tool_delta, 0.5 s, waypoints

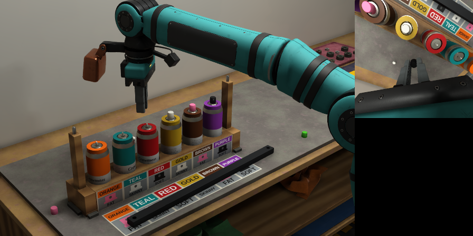R -91 556 1191, 0 100 0, -19 0 -98, 15. Base. Camera 738, 0 44 90, 100 1 0

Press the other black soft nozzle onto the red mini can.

R526558485499500500485 B500500500
